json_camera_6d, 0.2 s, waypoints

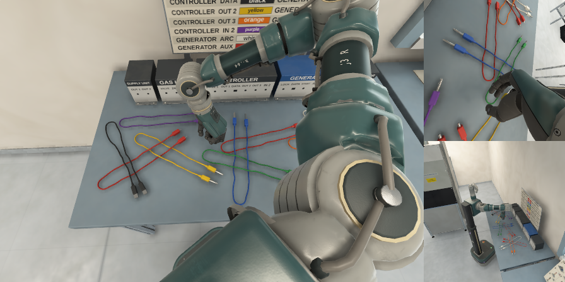R -16 -18 656, -34 51 79, 91 40 13, 23, tips 15 28 124, 24 66 125, 6 66 125, -10 40 66, -21 39 59. Base. Head -37 60. Camera 1437, 0 -49 -87
{"arm": {"position": [-0.016, -0.018, 0.656], "rotation": [0.254, -0.763, 0.594, 0.907, 0.401, 0.127], "gripper": 0.023, "thumb": [0.015, 0.028, 0.124], "index": [0.024, 0.066, 0.125], "middle": [0.006, 0.066, 0.125], "ring": [-0.010, 0.040, 0.066], "little": [-0.021, 0.039, 0.059]}, "base": [0.000, 0.000, 0.000], "head": [-0.653, 1.052]}

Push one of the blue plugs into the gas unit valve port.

{"arm": {"position": [0.030, -0.044, 0.671], "rotation": [0.183, -0.849, 0.496, 0.967, 0.246, 0.063], "gripper": 0.023, "thumb": [0.015, 0.028, 0.124], "index": [0.024, 0.066, 0.125], "middle": [0.006, 0.065, 0.125], "ring": [-0.010, 0.040, 0.066], "little": [-0.021, 0.038, 0.060]}, "base": [0.000, 0.000, 0.000], "head": [-0.652, 1.051]}
